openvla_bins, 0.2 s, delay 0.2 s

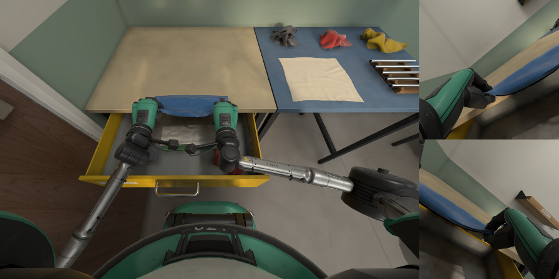R 31 -106 520, -1 -30 96, 0 -96 -30, 1, tips 16 40 123, 21 55 125, 4 58 125, -13 52 122, -28 54 109. L -184 -116 522, 0 -29 96, 0 96 29, 0, tips 15 -37 125, 21 -52 126, 4 -50 126, -13 -47 122, -28 -49 109. Base. Head 0 50. Camera 1201, 0 -47 -88

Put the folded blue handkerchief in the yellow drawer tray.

129 126 124 125 128 128 0 128 128 128 128 128 128 128 128 128 128 128 128 128 128 128 128 126 124 125 128 128 0 128 128 128 128 128 128 128 128 128 128 128 128 128 128 128 128 128 128 128 128
